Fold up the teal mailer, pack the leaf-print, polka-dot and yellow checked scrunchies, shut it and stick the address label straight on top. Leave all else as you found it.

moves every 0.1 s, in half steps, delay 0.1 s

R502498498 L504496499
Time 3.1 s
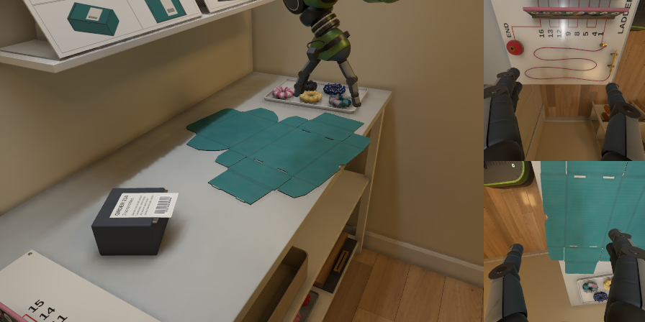C531 R546587463500600500419500558126t500425646i512574647m488574647e572506401 L400579295500600500581500442126t500575645i512426647m488426647e462485284

hold
hold
hold
hold
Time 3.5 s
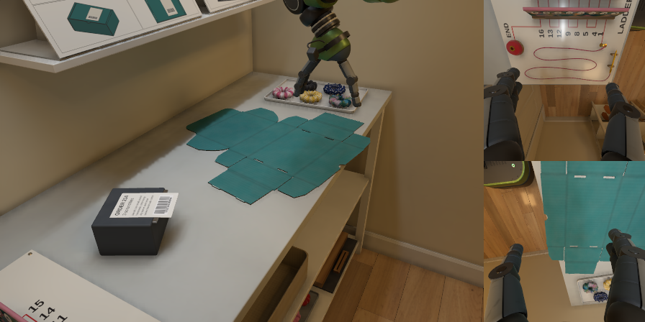C531 R546587463500600500419500558126t500425646i512574647m488574647e572506401 L400579295500600500581500442126t500575645i512426647m488426647e461484284

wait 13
R498500498502502502500t500501500i500499500m500499500 L506498501502498502500t500499500i500501500m500501500
R476506495507512509500t500509500i500491500m500491500 L501510520505488509500t500491500i500509500m500509500
R451512491514522516500t500512500i500488500m500488500 L498524544510476515500t500488500i500512500m500512500
R431516489517532522500t500511500i500489500m500489500 L498532562513466522500t500489500i500511500m500511500
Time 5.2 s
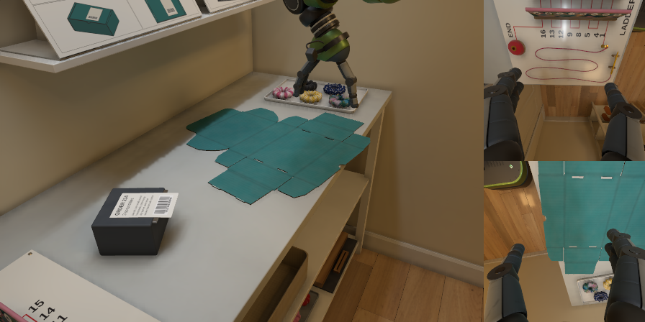C531 R544587463498600502420498560122t500430646i512569647m488569647e573506401 L400579296498600501583502444123t500571646i512431647m488431647e462485284

R423514484519538525500t500510499i500490499m500490499 L503532571515460524500t500489500i500511500m500511500
R422512481517542526500t500511500i500489500m500489500 L507528572517456522500t500489500i500511500m500511500
R424506478515544526500t500511500i500489500m500489500 L513524570519454521500t500489500i500511500m500511500
R429504474510546528500t500512500i500488500m500488500 L515520569520454519500t500489500i500511500m500511500
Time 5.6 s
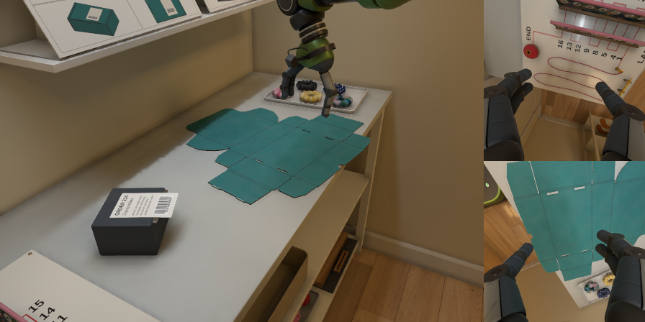C531 R532590462488598513435482574094t500443646i512555647m488555647e572508397 L399585307486599507591516463095t500557646i512445647m488445647e466490285

R429500472506546527500t500511498i500489497m500489497 L519518567520454515500t500489498i500511497m500511497
R432498467503548527500t500511494i500489493m500489493 L524512566521452511500t500489494i500511493m500511493
R434496465499548524500t500512488i500488487m500488487 L528510564521452509500t500488489i500512488m500512488
R439494462497548524500t500512485i500488486m500488486 L532506563524452505500t500487485i500513486m500513486
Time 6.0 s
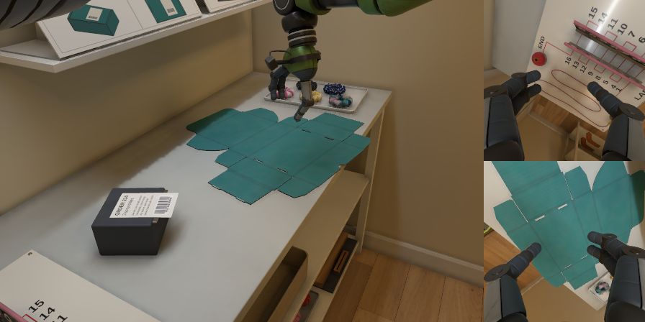C531 R521590458479595521458472586066t500457643i512541643m488541643e573511392 L402587317476596512596526488067t500543643i512459643m488459643e474498286

R441490460493548523500t500508493i500496496m500496496 L536504561524452503500t500492493i500505496m500505496
R443488456491546523500t500506498i500496499m500496499 L540500560524454499500t500494498i500504499m500504499
R446486454487546522500t500502498i500498498m500498498 L545496558525454497500t500499497i500501497m500501497
R448484451485546522500t500504498i500496498m500496498 L547492557523454495500t500496498i500503498m500503498
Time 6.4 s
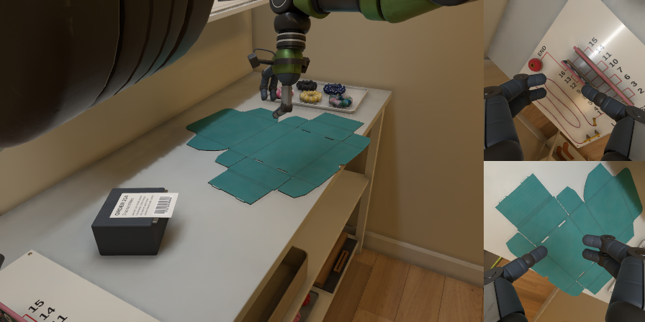C531 R512589452473593524484471594047t500468633i512532635m488532635e574513388 L407588327471594516595527516048t500532633i512467635m488467635e482504285

R450484449481546520500t500512493i500491496m500491496 L549490555523454491500t500488493i500509496m500509496
R453482445479546519500t500520489i500486494m500486494 L553488554524456487500t500500498i500500498m500500498
R455480444475544519500t500501499i500499498m500499498 L558486552526456485500t500502499i500500498m500500498
R458478440474542517500t500491503i500505500m500505500 L562484549526458483500
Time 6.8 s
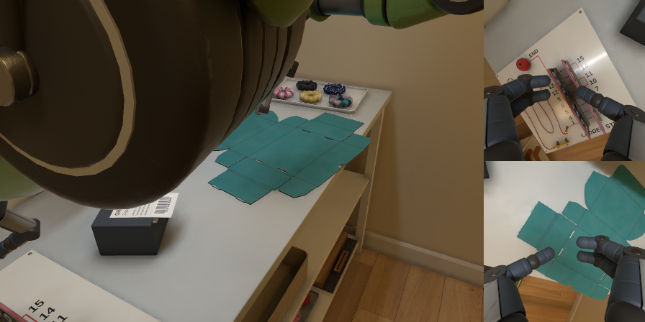C531 R504587445470593522510480597022t500482625i512522629m488522629e576515383 L414587336471594520589519541037t500526628i512473631m488473631e490510283

R460476440472540516500 L566480549527458481500i500499500m500499500
R462474436468540516500 L568476547525460477500
R462472434466538516500 L573472546526462475500
R465470433464538513500t500499500 L575468544526464471500
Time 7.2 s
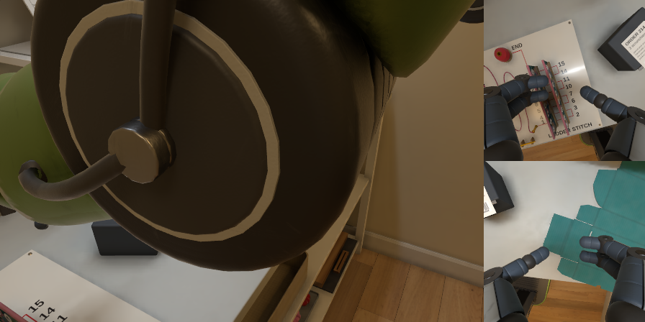C531 R497583435466593515532496594042t500470630i512529630m488529630e577517379 L424584344475593526579504561043t500531629i512471630m488471630e499514281

R465470431462536513500 L577466543526466469500
R467466431460534511500 L579462541527466467500
R471468432460530511500 L578462537525470467500
R481474449471522508500 L559470526517478476500
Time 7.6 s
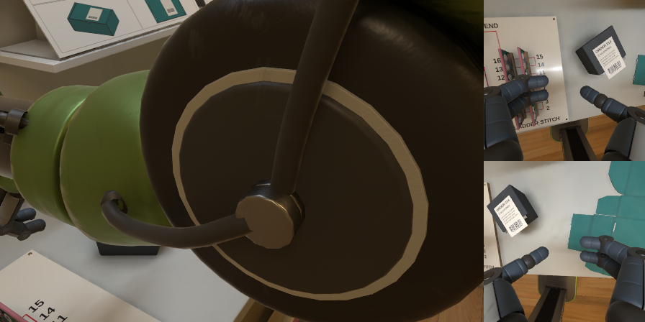C531 R491579425462592504550517585042t500469630i512529630m488529630e579518375 L435579350484592535565483574043t500531629i512471630m488471630e507518278

hold
R496492485 L515490506
L504496503502498498500
L502498500
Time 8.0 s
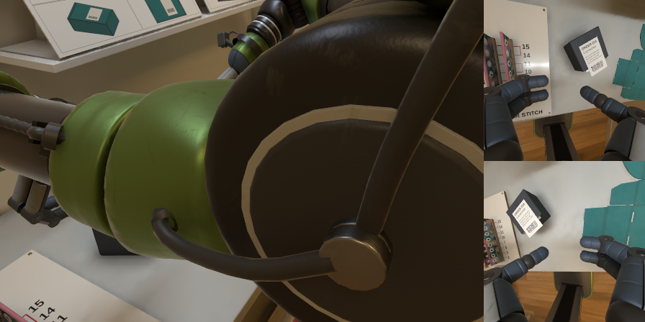C531 R489576420460591498555526579042t500469630i512529630m488529630e581519373 L441576353489592539558474577043t500531629i512471630m488471630e512519276

hold
hold
hold
R504498499 L503498496
R504498499 L504498497
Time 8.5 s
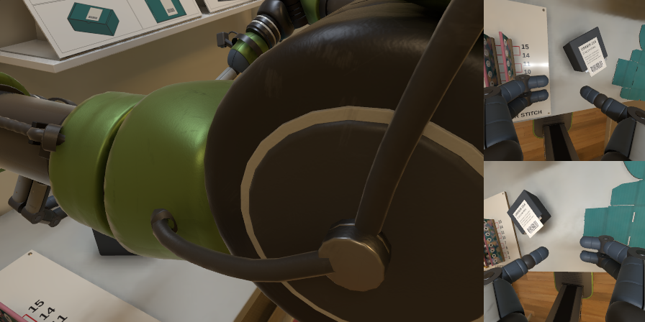C531 R489576420459591498555527579042t500469630i512529630m488529630e581519373 L441576353489591539557473577043t500531629i512471630m488471630e512519276

hold
L502498498
L502498498
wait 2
B501498500
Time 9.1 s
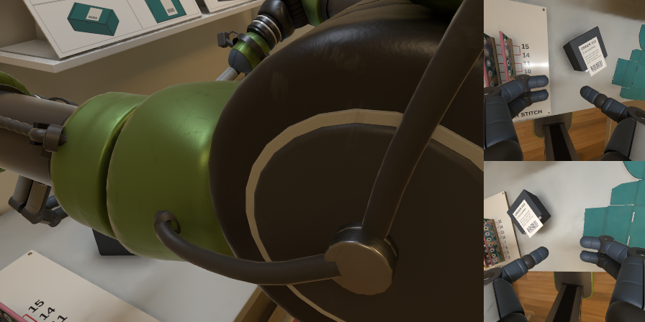C531 R489576420459591498555527579042t500469630i512529630m488529630e581519373 L441576353489591539557473577043t500531629i512471630m488471630e513519276

B502492499
B504482497
B507472495
B510462493
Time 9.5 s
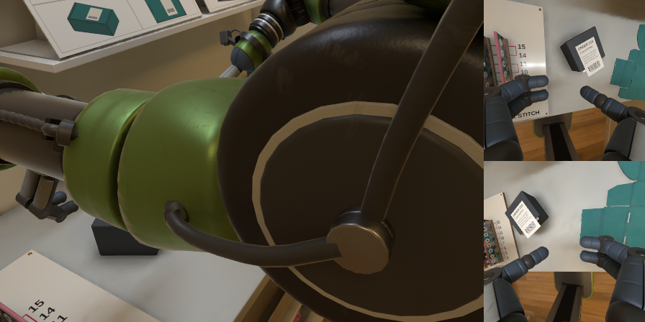C531 R491576423460591498556526579042t500469630i512529630m488529630e582519376 L443576357490591540558473577043t500531629i512471630m488471630e514519279

B512454492
B513447491
B514442490
B516437489
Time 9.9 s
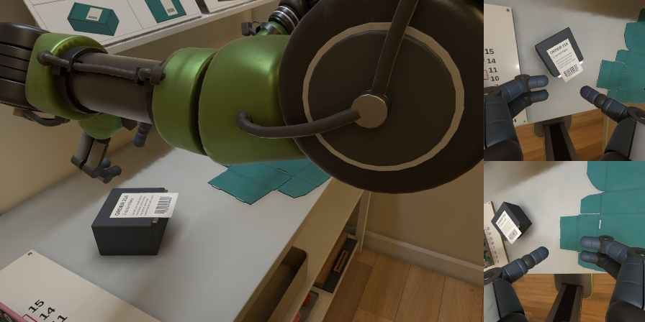C531 R502576445459591499557527577042t500469630i512529630m488529630e591519393 L452576380491591539560473576043t500531629i512471630m488471630e520519298

B517434489
B517432489
B517431488
R502498500 B517431488
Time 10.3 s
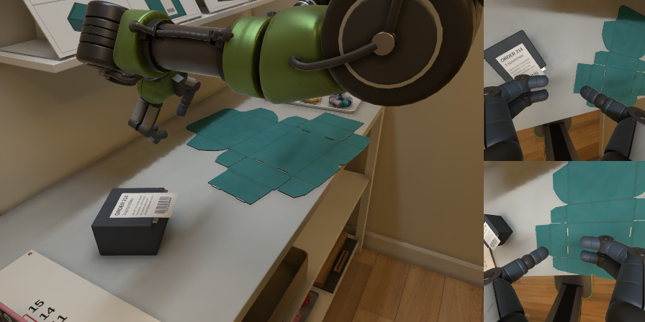C531 R517576473459591500560526576042t500469630i512529630m488529630e604519418 L465576410492591540562473574043t500531629i512471630m488471630e530519325

B516434489
B515438490
B514444490
B513450491
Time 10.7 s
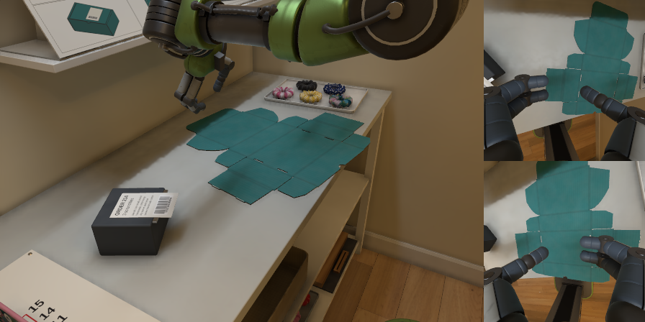C531 R533576501459591501562527574042t500469630i512529630m488529630e619519443 L480576439493591540564474572043t500531629i512471630m488471630e542520352

B510458493
B508467495
B506476496
B504485497
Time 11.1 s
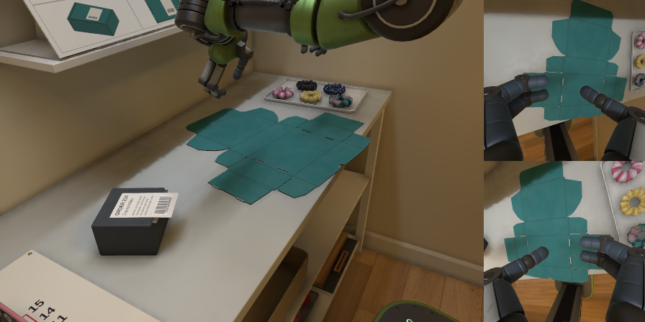C531 R543576518459591502563527573042t500469630i512529630m488529630e629519459 L489576457494592540566474571043t500531629i512471630m488471630e550520370

hold
hold
hold
hold
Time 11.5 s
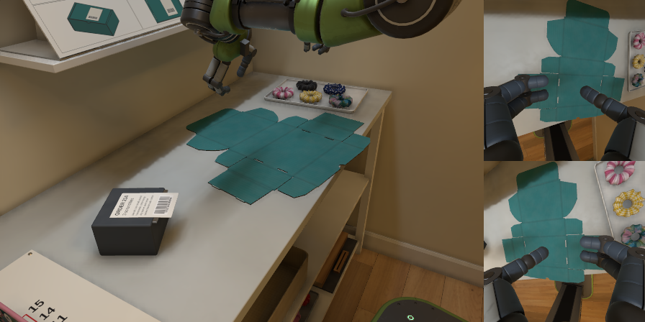C531 R545576520459591502564527572042t500469630i512529630m488529630e631519462 L490576459494591540566474570043t500531629i512471630m488471630e552520374

hold
hold
hold
hold
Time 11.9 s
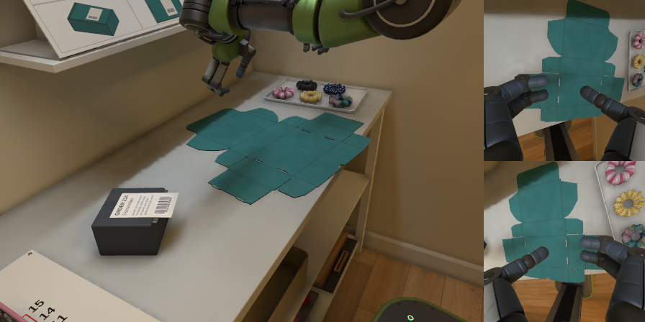C531 R545576520459591502564527572042t500469630i512529630m488529630e631519462 L490576459494591540566473570043t500531629i512471630m488471630e552519374

hold
hold
L500500498
R500506498e497506504 L500506498e498508502
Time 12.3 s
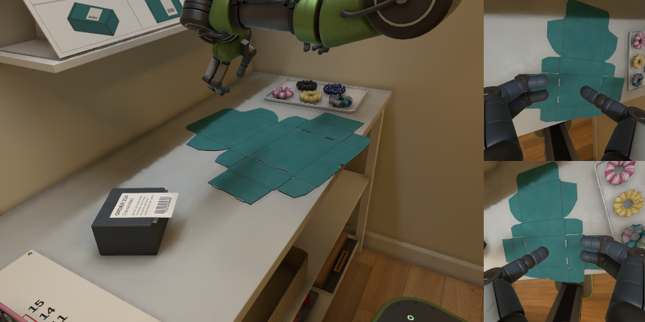C531 R545576520459591502564527572042t500469630i512529630m488529630e631519462 L490576459494591540566473570043t500531629i512471630m488471630e552520374

R502518500e497518504 L502518500e498520502
R502534500e497536504 L502534500e498536502
R502550500e498548502 L502550498e498548502
R502564498e497556504 L502564498e496556501
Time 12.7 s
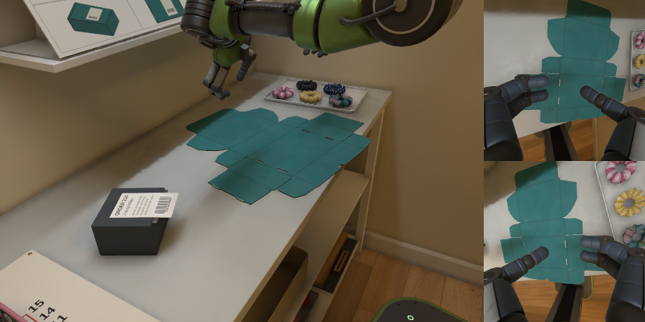C531 R545579520459591502564527572042t500469630i512529630m488529630e631521463 L490579459494591540566473570043t500531629i512471630m488471630e552522374

R500570498e497558504 L500568498e496558503
R500566498e497558504 L500566498e496558501
R500562498e498558502 L500562498e498558502
R502558498e498558502 L502560498e498558502
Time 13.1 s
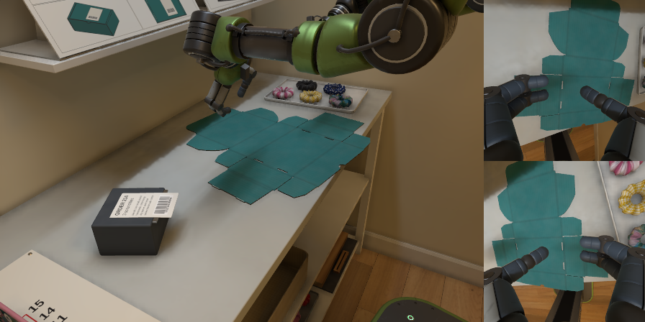C531 R545590520459591502564527572042t500469630i512529630m488529630e630530463 L490590459494591540566473570043t500531629i512471630m488471630e552530375

R502556498e498558502 L502556498e498558502
R502556498e498558502 L502556498e498558502
R502556498e498558502 L502556498e498558502
R502558498e498558502 L502558498e498558502
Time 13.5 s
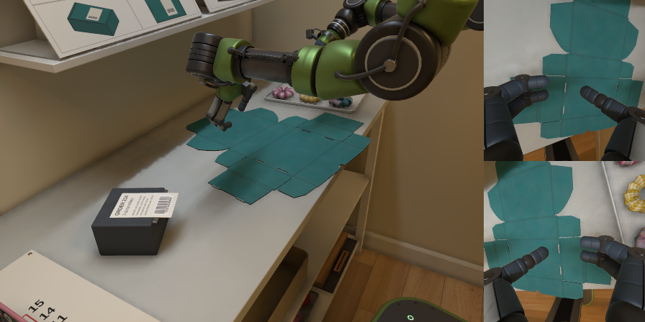C531 R545598520459591502564527572042t500469630i512529630m488529630e630539463 L490599459494591540566473570043t500531629i512471630m488471630e552539375

R500558498e498558502 L500556498e498558502
R500558498e498558502 L500558498e498558502
R500558498e498558502 L500558500e498558502
R502554498e498558502 L502556500e498558502
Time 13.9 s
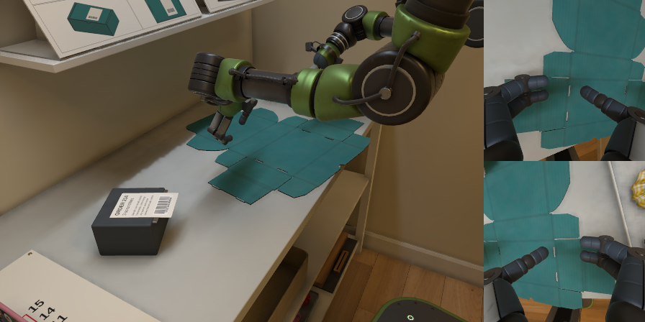C531 R545608520459591502564527572042t500469630i512529630m488529630e630548463 L490608459494591540566473570043t500531629i512471630m488471630e552548375

R502554498e498558502 L502554500e498558502
R502552500e498558502 L502552498e498558502
R502546500e500558502 L502544498e500558500
R500534500e498546502 L500532498e500546500
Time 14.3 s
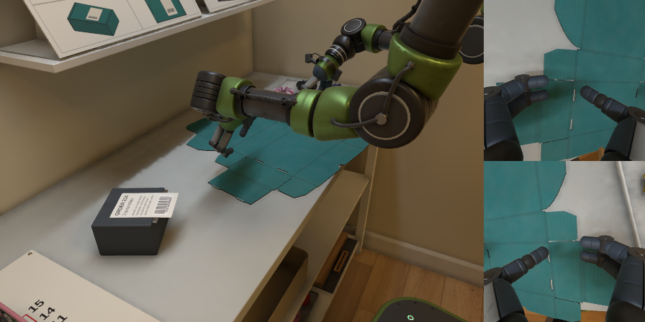C531 R545616520459591502564527572042t500469630i512529630m488529630e631557463 L490616459494591540566473570043t500531629i512471630m488471630e552557375

R500518498 L500518498
hold
hold
R502500498
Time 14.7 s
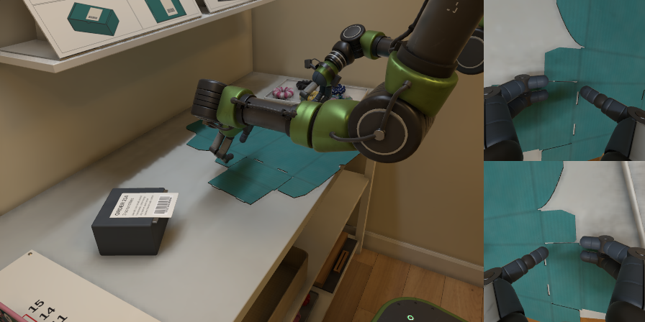C531 R545619520459591502564527572042t500469630i512529630m488529630e631563463 L490619459494591540566473570043t500531629i512471630m488471630e552563374

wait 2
R484516512489500488500 L481516508489500488500
R469532522479500477500 L462532513481500477500
R460546525475500473500 L451544518475500473500
R463550521477500475500 L457550518477500475500
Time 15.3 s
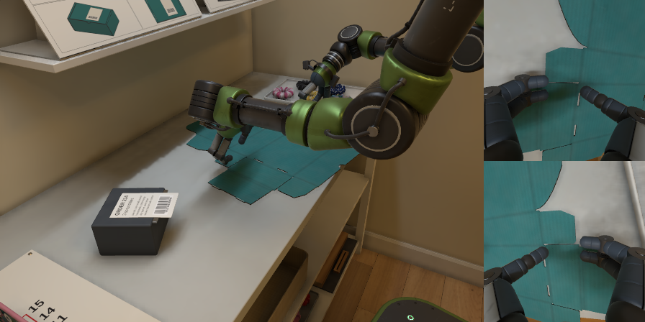C531 R543621521463593499565527571042t500469630i512529630m488529630e627561466 L488621460498593537565473571043t500531629i512471630m488471630e548561377

R476542511 L474540513484500484500
R488526502493500491500 L491526507
R491512491 L507512507
R490504485 L515504510
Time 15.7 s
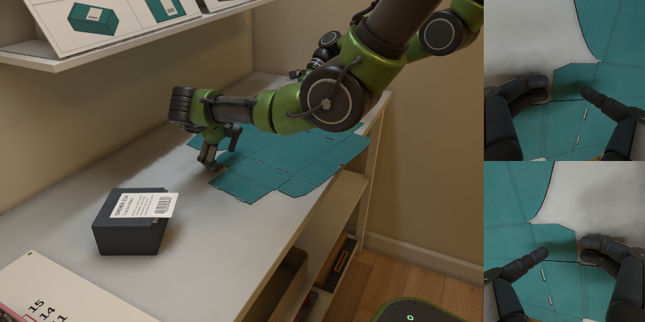C531 R539628524473596489568527569042t500469630i512529630m488529630e618555477 L482628462508596527562474574043t500531629i512471630m488471630e536555386

R488504482m500501501 L515504512
R490502487 L511502512m500499501
R493494491 L507494507
R495484493 L507482505
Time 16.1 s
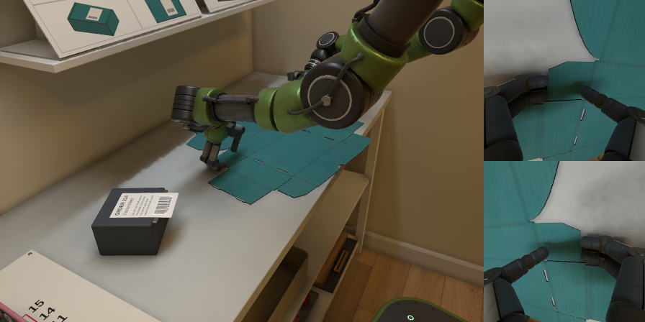C531 R537628522474596489568526569043t500469630i512529630m488530630e617554477 L484628463508596527562474574043t500531629i512471630m488470630e536555387

R495470491498500502500m500498501 L507468507502500498500
R493454489495500505500 L509454509506502497500m500503500
R488438482490498511500m500495500 L516440514511502491500
R481430473486498516500m500494499 L525430522518502486500m500507499
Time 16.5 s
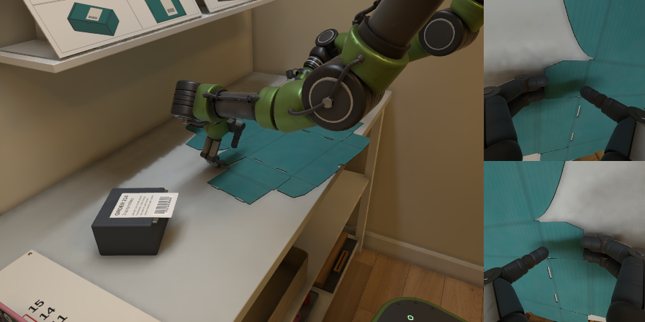C531 R536625521474596489568526569045t500469630i512530631m488534632e618555475 L485625464509596527562474574046t500531629i512470631m488466632e537555386

R473430462479496521500m500492498 L534430531525502481500
R464436453474496525500m500489498 L543436542529504478500m500511498
R455454442472496529500m500487498 L554454552531504476500m500513498
R448474435470496530500m500487499 L561476561532504474500m500513499
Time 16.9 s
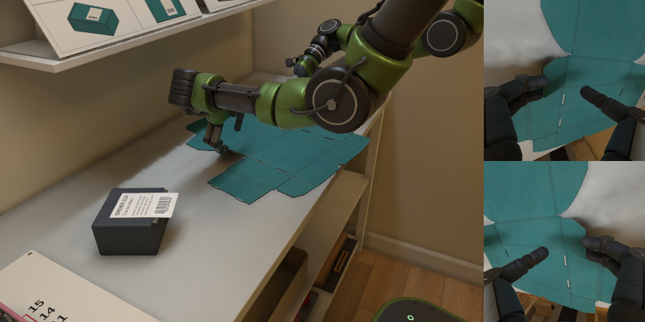C531 R533614518466592481564538567046t500469630i512530631m488536631e618556475 L488614468516592536560462570046t500531629i512470631m488464631e537556385

R445498430470496530500m500492501 L562498563534504474500m500508501
R446516432472498531500m500499503 L561516561532504474500m500501503
R450532437476498525500m500504503 L557532556527502479500m500496504
R455544444m500504502 L552544551520502487500m500495502
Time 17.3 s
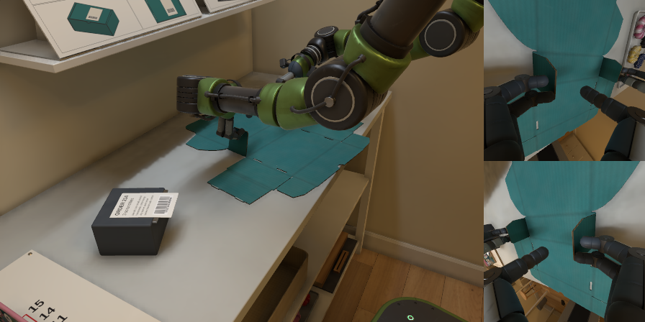C531 R524612508454582467556556561039t500469630i512530631m488522629e617555475 L497612478529582549556444561039t500531629i512470631m488479629e537555387

R462558453m500505502 L545558544511500493500m500494502
R469564460497500506500m500505502 L538564535m500494501
R478552471m500505501 L527552524m500495501
R488528484m500505501 L515528512m500496501
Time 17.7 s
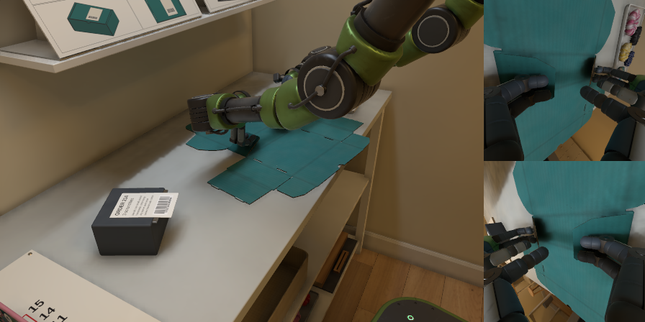C531 R518620500448576461551564558041t500469630i512530631m488526631e612553476 L504620485534576555553436556042t500531629i512470631m488474631e535552392

R502490498504500497500m500505500 L502490498496498503500m500496501
R511462508507502491500 L494462487491498507500
R522428519512502485500 L483428478485498510500m500496501
R531400524516504484500m500503501 L478398467482498516500
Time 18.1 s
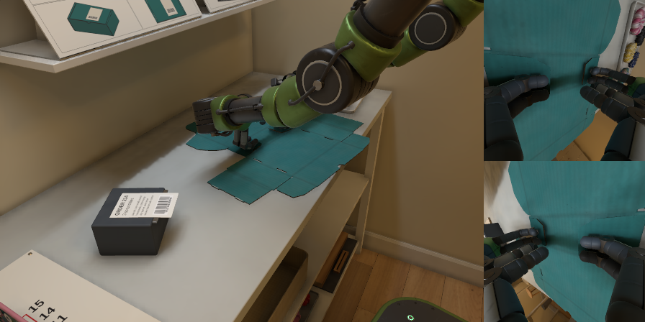C531 R517621499449578462552562559043t500469630i512530631m488529631e611552476 L505621486533578554553438557043t500531629i512470631m488471631e536552393

R548402502519504482500 L504400452482498516500
R564420474516504484500m500499500 L533420438482496516500m500501499
R591452456514502484500m500498499 L556456415484496514500
R614482451514502484500 L561486393484496514500m500502499
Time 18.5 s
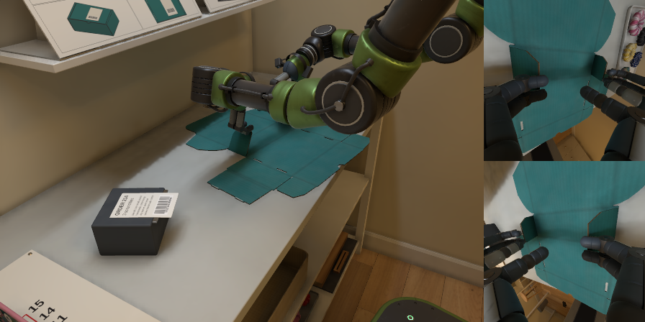C531 R522608501456585471558552563044t500469630i512530631m488532631e619558468 L504608480525585546557448563044t500531629i512470631m488469631e544558386

R633510459514502484500 L557516374484498512500
R639530468514502486500m500499500 L550536365484498512500m500501500
R641544474514502486500 L542550364485498510500
R640554478512502485500 L536560364485498510500
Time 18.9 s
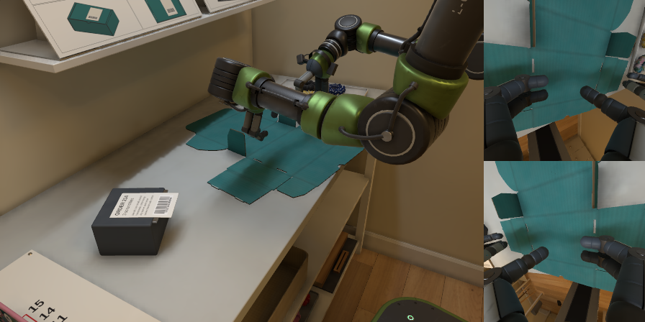C531 R541607494463590478563542566043t500469630i512530631m488530631e633564456 L512608463518590540559458568043t500531629i512470631m488470630e557564373

R638560480512502485500 L534564365485500510500
R636566482512500487500 L534568365485500510500
R630570479512500487500 L531566371487500510500
R620572480510500489500 L530562381487498510500
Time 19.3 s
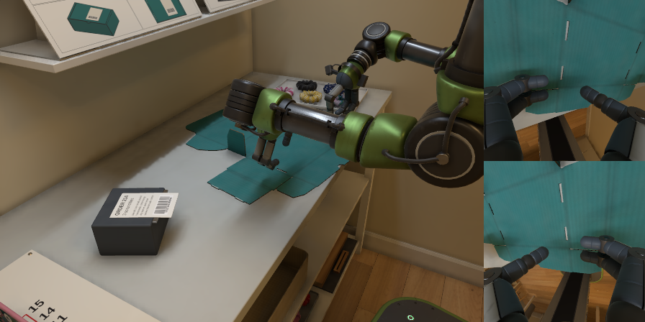C531 R562616491469594484566533567043t500469630i512530631m488529631e644566444 L517617442513594533561466572043t500531629i512470631m488470630e570566362

R585554483507502491500 L521544416
R550532489 L515526452
R521514495503500496500
R506504499
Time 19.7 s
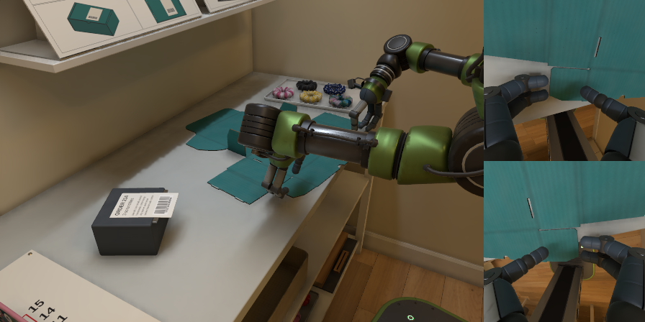C531 R577625489473596488568527568043t500469630i512530631m488529631e650566436 L521625427509596528562473574043t500531629i512470631m488470630e579566356

L500500498
hold
hold
hold
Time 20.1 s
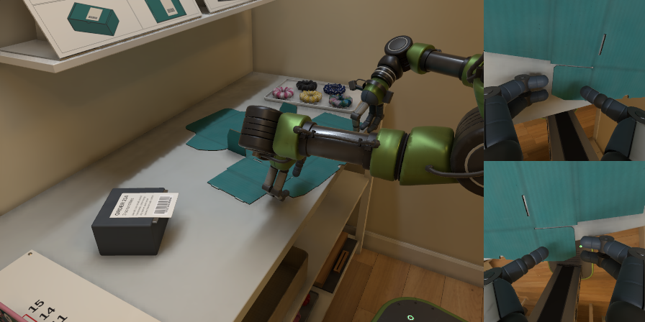C531 R577626489474596489568527569043t500469630i512530631m488529631e650566435 L521626427509596527562473574043t500531629i512470631m488470630e580566356

R498512498 L502512502
R494522497 L501524504
R493524495 L501524506
R493516495 L503516506
